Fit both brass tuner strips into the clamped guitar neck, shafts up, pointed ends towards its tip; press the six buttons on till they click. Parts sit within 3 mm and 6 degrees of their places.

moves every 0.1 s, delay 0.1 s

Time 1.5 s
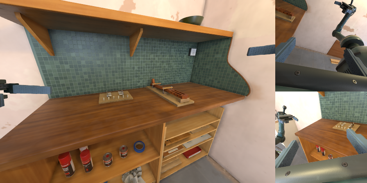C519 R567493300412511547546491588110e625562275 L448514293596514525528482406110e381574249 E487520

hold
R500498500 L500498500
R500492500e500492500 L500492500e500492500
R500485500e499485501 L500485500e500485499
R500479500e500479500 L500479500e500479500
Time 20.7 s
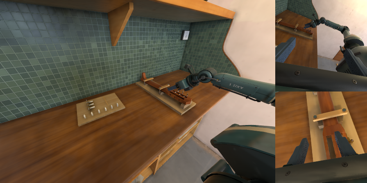C532 R555573383457566562583500556060e621538290 L434509281588514546548482414110e379568224 E474532

R446503493
R447503493
R447504493
R446505493501501501500e475506533
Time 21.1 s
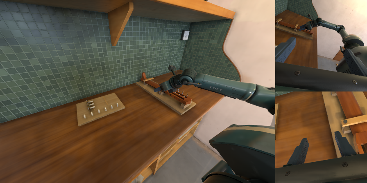C532 R531574380458566562583500556060e613542304 L434509281588514546548482414110e379568224 E474532

R446505493e471503533
R446503493e466506533
R447504492e461509532
R448505492500501500500e458508530
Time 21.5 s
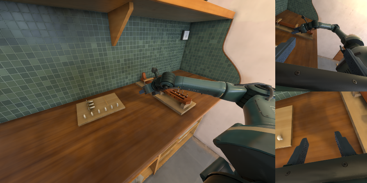C532 R508577377458566563583500555060e598545318 L434509281588514546548482414110e379568223 E474532

R447505492e454507528
R447504492
R447504493
R446504492
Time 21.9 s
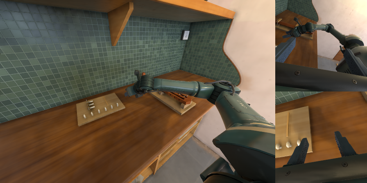C532 R485578373459566563584500554060e578548329 L434509281588514546548482414110e379568224 E474532

R447504492500501500500
R448504492e447500510
R448504492
R447504492
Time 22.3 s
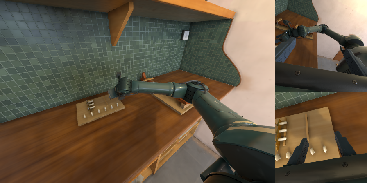C532 R461580370460566563584500554060e555548333 L434508281588514546548482414110e378568224 E474532

R447505492
R447505492
R448505492500501500500
R451505493
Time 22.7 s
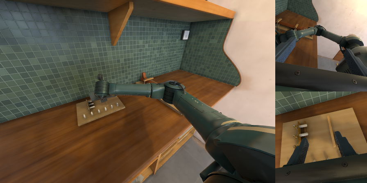C532 R438582367460566563585500553060e532550331 L434508281588514546548482414110e378568224 E474532

R457505494501500500500
R470503496
R481502497
R492501499
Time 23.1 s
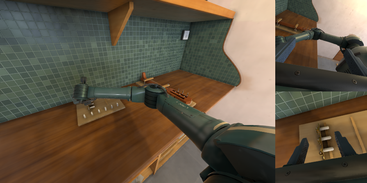C532 R422584365461566564585500553060e517550325 L434508281588514546548482414110e379568224 E474532

hold
hold
hold
hold
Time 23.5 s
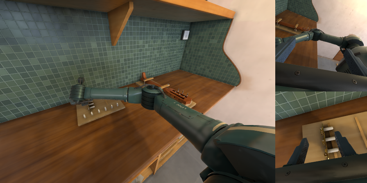C532 R420584364460566564585500553060e517550325 L434508281588514546548482414110e378568224 E474532

R499503501500500500470
R499508503
R498514504
R498517505
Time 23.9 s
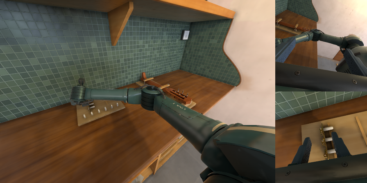C532 R420587365460566564585500553038e516552324 L434508281588514546548482414110e378568224 E474532

R498515504
R498510503
R499505501
hold
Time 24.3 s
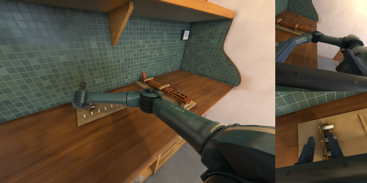C532 R419592367460566564585500553030e515554323 L434508281588514546548482414110e378568224 E474532

hold
hold
R500500500500500500470
hold
hold
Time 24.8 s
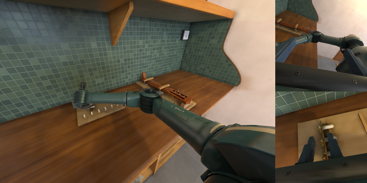C532 R419592367460566564585500553020e515554323 L434508281588514546548482414110e378568224 E474532

hold
hold
hold
R500497500
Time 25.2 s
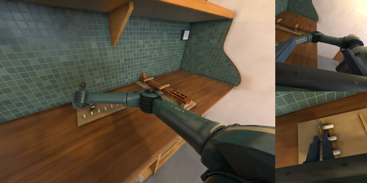C532 R419592367460566564585500553007e515554323 L434508281588514546548482414110e378568224 E474532

R500491500
R509484500
R524481500
R538481502
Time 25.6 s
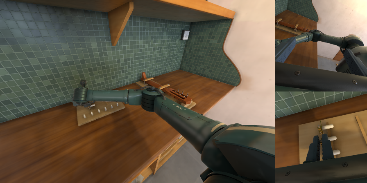C532 R424586367460566564585500553007e520551326 L434508281588514546548482414110e379568224 E474532

R547484503e545492517
R551488502e550494514
R553492501e554495511
R554496502
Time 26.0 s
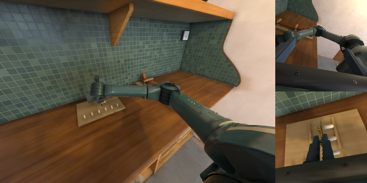C532 R445582367460565564585500553007e542550333 L434509281588514546548482414110e379569223 E474532

R554496503
R554496502499499500500
R554497501
R554498502500499500500
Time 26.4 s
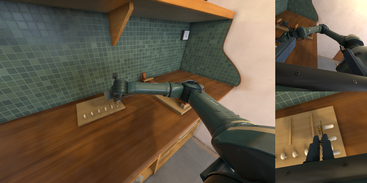C532 R469579368459566563584500554007e565549332 L434509281588514546548482414110e379568224 E474532

R554499502
R553497502e552492482
R553497501
R554498502500499500500
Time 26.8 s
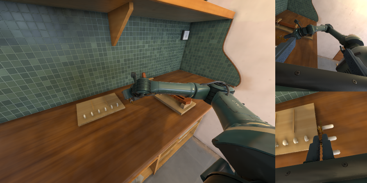C532 R492578368459565564584500554007e588547324 L434509281588514546548482414110e379568223 E474532

R554498502
R553498502
R553497501500499500500
R554498501
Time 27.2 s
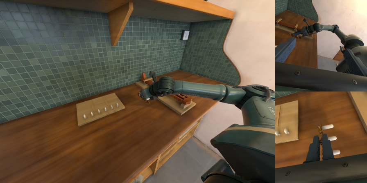C532 R515577369458565563583500556007e609543309 L434509281588514546548482414110e379568223 E474532

R554499501
R554499502
R554500502500499500500
R551501501
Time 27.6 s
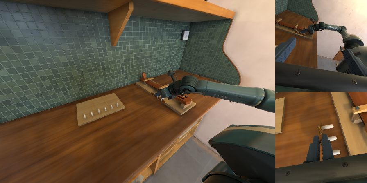C532 R539577369457565563583500556007e622538290 L434509281588514546548482414110e379568223 E474532

R547502501e514494466
R538503501500500499500
R525502501
R514503500
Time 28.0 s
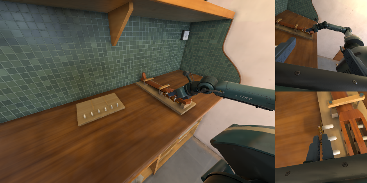C532 R555577370457565563582500557007e626536278 L434509281588514546548482414110e378568224 E474532

hold
hold
hold
R500503500
R500507500
